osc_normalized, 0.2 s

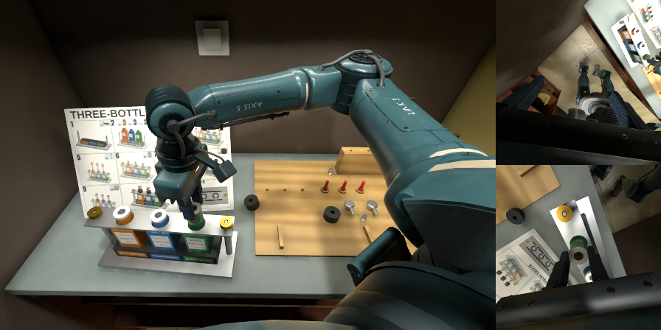R 398 -127 183, 1 0 -100, -66 76 -1, 30. L 331 253 542, 0 0 -100, 0 -100 0, 110. Base. Head -35 41. Camera 98 -48 549, 61 -43 -66, -58 -82 0

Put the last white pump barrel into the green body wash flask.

[0.000, 0.000, -0.022, 0.000, 0.000, 0.000, 0.55, 0.000, 0.000, 0.000, 0.000, 0.000, 0.000, -1.00, 0.000, 0.000, 0.000, 0.000, 0.000]
